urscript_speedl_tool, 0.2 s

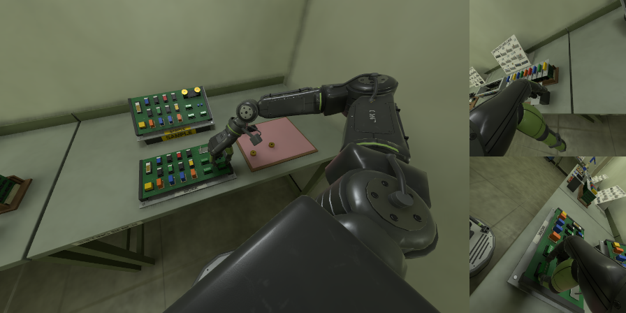R -49 476 357, 1 100 -2, -94 0 -35, 12, tips 15 29 124, 15 67 125, 7 45 63, -10 42 56, -22 41 51. L -552 263 33, 1 100 0, 74 -1 -67, 96, tips 15 12 123, 21 -106 124, 4 -106 125, -13 -107 122, -28 -104 102. Base. Head -36 51. Camera 525, 0 77 63, 100 0 0

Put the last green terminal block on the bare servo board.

speedl(in_tool([-0.004, -0.004, 0.009, 0.00, 0.00, 0.00]), a=5) # right
rq_move(255) # right
set_thumb([0.000, 0.000, 0.000]) # right
set_index([0.000, 0.000, 0.000]) # right
set_middle([0.000, 0.000, 0.000]) # right
set_ring([0.000, 0.000, 0.000]) # right
set_little([0.000, 0.000, 0.000]) # right
speedl(in_tool([0.000, 0.000, 0.000, 0.00, 0.00, 0.00]), a=5) # left
rq_move(0) # left
set_thumb([0.000, 0.000, 0.000]) # left
set_index([0.000, 0.000, 0.000]) # left
set_middle([0.000, 0.000, 0.000]) # left
set_ring([0.000, 0.000, 0.000]) # left
set_little([0.000, 0.000, 0.000]) # left
set_base([0.000, 0.000, 0.00])
set_head([0.00, 0.00])
